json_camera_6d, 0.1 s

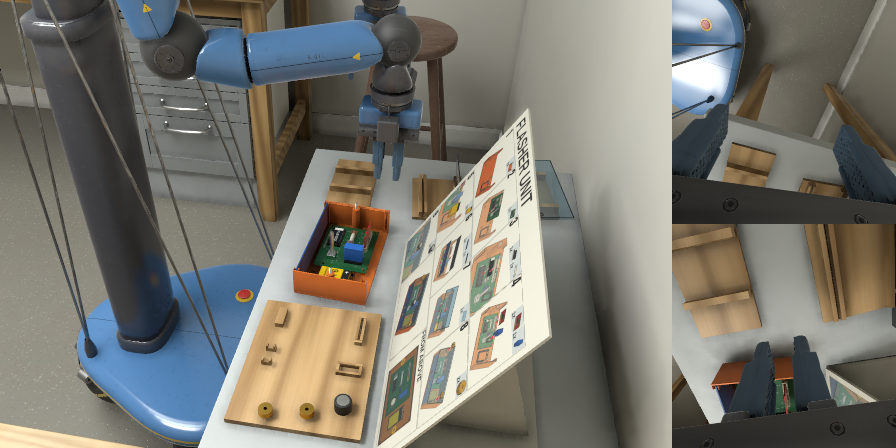R 86 -91 1091, 0 79 61, 98 12 -14, 20. L 82 -298 1278, 0 78 62, 100 3 -3, 94. Base. Camera 695, 0 -79 -62
{"right": {"position": [0.086, -0.091, 1.091], "rotation": [0.185, -0.602, 0.777, 0.983, 0.117, -0.143], "gripper": 0.020}, "left": {"position": [0.082, -0.298, 1.278], "rotation": [0.047, -0.622, 0.782, 0.999, 0.032, -0.034], "gripper": 0.094}, "base": [0.000, 0.000, 0.000]}

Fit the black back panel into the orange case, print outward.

{"right": {"position": [0.139, -0.113, 1.118], "rotation": [0.150, -0.605, 0.782, 0.989, 0.096, -0.116], "gripper": 0.020}, "left": {"position": [0.081, -0.298, 1.278], "rotation": [0.047, -0.622, 0.782, 0.999, 0.032, -0.034], "gripper": 0.094}, "base": [0.000, 0.000, 0.000]}
